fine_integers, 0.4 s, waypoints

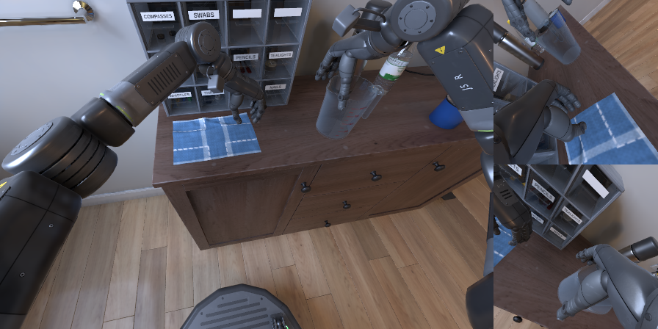R 540 -300 166, 0 0 -100, 100 0 0, 96, tips 15 -12 123, 21 106 124, 4 106 125, -13 107 122, -28 104 102. L 593 -115 54, -1 0 -100, -5 100 0, 29, tips 15 -25 124, 21 -69 125, 4 -69 125, -12 -70 122, -28 -71 109. Camera 165 -18 439, 57 -14 -81, -19 -98 3
54017,-30043,16551,-22204,-22198,-3,9600,1492,-1201,12307,2112,10563,12425,393,10631,12533,-1256,10666,12163,-2816,10434,10224,59295,-11493,5421,729,-31352,-57,2886,1510,-2496,12449,2091,-6880,12543,413,-6885,12492,-1240,-6970,12165,-2754,-7143,10928

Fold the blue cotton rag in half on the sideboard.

54028,-30050,16497,-22207,-22201,6,9600,1492,-1200,12307,2113,10562,12425,393,10631,12533,-1256,10666,12164,-2816,10434,10224,59148,-11425,1298,530,-31370,183,2889,1523,-2493,12453,2088,-6896,12468,415,-6944,12515,-1242,-6963,12168,-2748,-7127,10927
